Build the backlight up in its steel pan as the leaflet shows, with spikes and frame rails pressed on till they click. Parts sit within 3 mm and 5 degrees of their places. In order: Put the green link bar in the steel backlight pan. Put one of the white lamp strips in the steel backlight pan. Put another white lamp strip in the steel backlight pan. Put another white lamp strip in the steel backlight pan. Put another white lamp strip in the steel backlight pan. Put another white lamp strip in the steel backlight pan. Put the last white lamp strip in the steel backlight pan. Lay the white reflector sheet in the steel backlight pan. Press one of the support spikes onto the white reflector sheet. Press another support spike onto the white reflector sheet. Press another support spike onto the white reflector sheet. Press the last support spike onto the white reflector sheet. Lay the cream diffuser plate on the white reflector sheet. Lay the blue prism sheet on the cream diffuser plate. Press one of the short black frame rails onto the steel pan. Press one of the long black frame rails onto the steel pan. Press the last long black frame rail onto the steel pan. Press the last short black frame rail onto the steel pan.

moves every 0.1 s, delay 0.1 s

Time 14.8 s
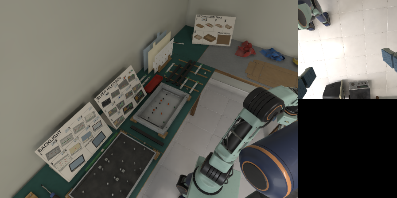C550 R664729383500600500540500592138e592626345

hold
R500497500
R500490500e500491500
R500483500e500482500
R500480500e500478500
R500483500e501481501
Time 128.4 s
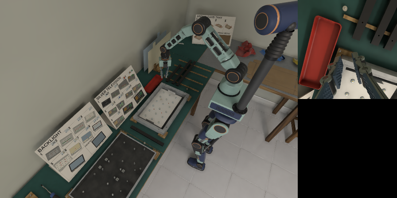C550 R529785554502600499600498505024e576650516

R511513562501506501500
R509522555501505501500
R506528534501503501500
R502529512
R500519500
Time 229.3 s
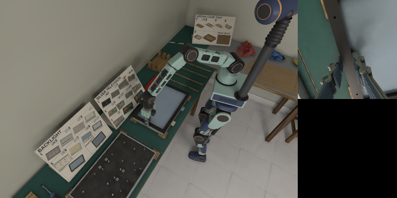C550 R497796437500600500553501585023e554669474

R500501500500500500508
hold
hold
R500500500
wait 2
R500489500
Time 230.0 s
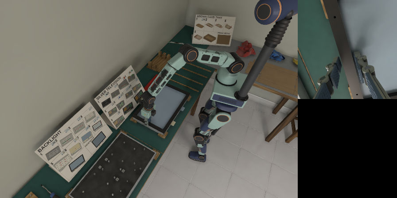C550 R497796437500600500553501585032e554669474

R501476499500500501500
R508462494503500502500
R516454489505500502529e522465490
R522450484e524463495
R525453485500500499500
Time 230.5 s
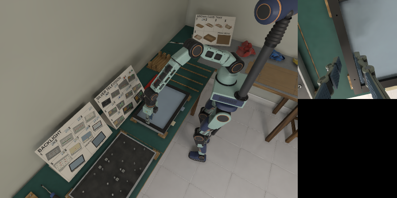C550 R500781435497600503553499585033e560657472

R521463488497500498500
R515474491496500497500
R508487495
hold
hold
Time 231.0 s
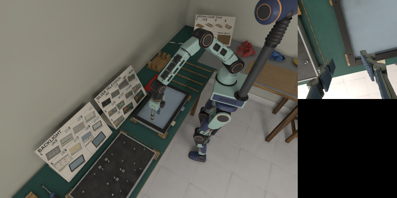C550 R510763429499600500553501585061e568644474

R500500500
hold
hold
hold
hold
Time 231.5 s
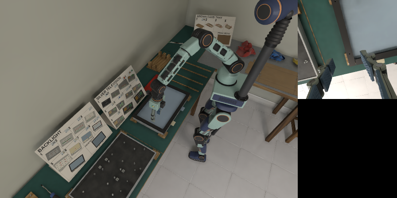C550 R510763429499600500553501585061e568644475

hold
hold
hold
hold
hold
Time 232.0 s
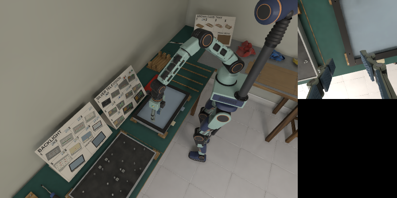C550 R510763429499600500553501585061e568644475

done
